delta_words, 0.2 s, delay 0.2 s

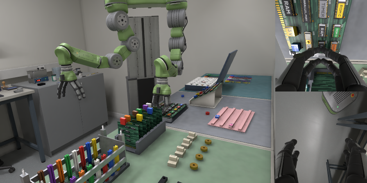R -400 285 1059, 0 100 0, 92 0 -38, 126, tips 18 -74 147, 18 74 147, -18 74 147, -18 -74 147. L 104 374 970, -7 99 -12, 83 0 -55, 0, tips 18 7 147, 18 -8 146, -18 -7 147, -18 7 147. Base. Camera 425, -2 26 97, 100 6 0

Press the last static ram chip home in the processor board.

R right 0 tipaway 0m500500500 L right 2 down 19 away 4 tipaway 0 open 1t500495497i500506497m500508496r500493496 B500500500
